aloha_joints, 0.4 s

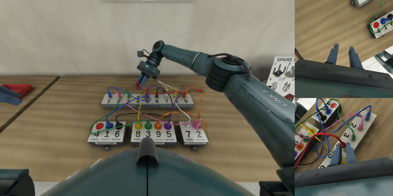R joints 90 4 -95 41 139 -92 -98, 509 45 109, -49 52 -70, 72 70 1, 14. L joints 108 100 -80 118 108 -98 -20, 326 420 209, 25 -22 -94, -67 -74 0, 30. Torso joints 352. Base. Head 0 46. Camera 110 0 432, 70 0 -72, 0 -100 0
[1.892, 1.746, -1.398, 2.053, 1.884, -1.714, -0.351, 0.27, 1.562, 0.062, -1.658, 0.715, 2.419, -1.604, -1.704, 0.12, 0.352, 0.000, 0.000, 0.000, 0.000, 0.798]

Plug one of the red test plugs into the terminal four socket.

[1.893, 1.745, -1.398, 2.053, 1.884, -1.714, -0.351, 0.27, 1.547, 0.066, -1.659, 0.725, 2.405, -1.587, -1.709, 0.00, 0.352, 0.000, 0.000, 0.000, 0.002, 0.797]
